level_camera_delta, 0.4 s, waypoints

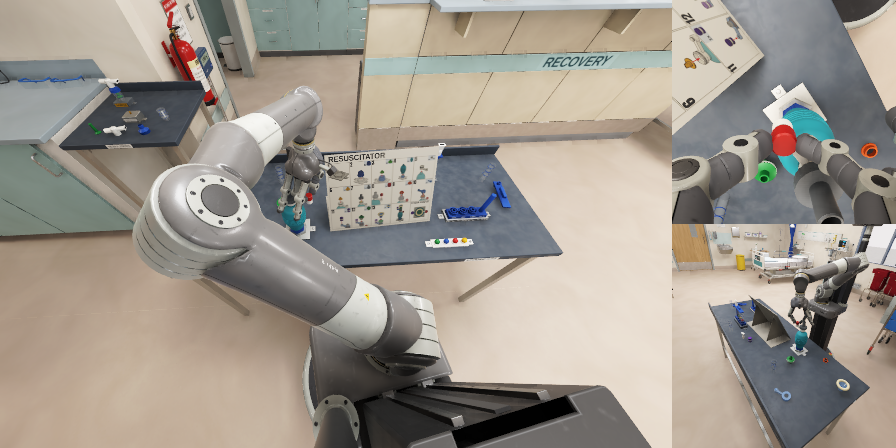R -92 563 509, -3 100 -4, -56 -5 -83, 18, tips 0 -21 175, 30 95 176, 0 20 177, -30 103 173. Base. Camera 781, 0 82 57, 100 0 0

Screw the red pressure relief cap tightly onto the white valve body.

R499500500500532500487t500499500i500500500m500500501r500502499 B500500500
